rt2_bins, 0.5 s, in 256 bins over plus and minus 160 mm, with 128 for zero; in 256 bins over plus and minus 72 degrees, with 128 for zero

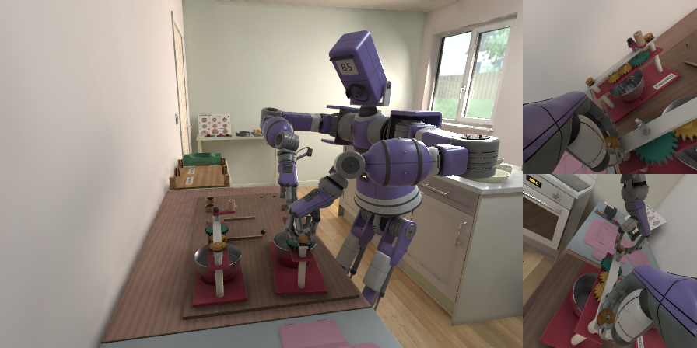R 446 87 177, -1 0 -100, 48 88 0, 18, tips 15 30 124, 24 64 126, 6 63 125, -11 44 55. L 532 299 176, 0 0 -100, -96 28 1, 17, tips 19 -31 124, 24 -62 125, 6 -64 125, -10 -43 56. Base. Camera 912 870 542, -40 -88 -28, -91 41 0

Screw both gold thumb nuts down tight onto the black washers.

0 128 128 129 128 127 110 246 128 128 128 128 128 128 128 128 128 128 128 128 129 128 129 127 128 110 254 126 128 128 128 128 128 128 129 128 128 128 128 128 128 128
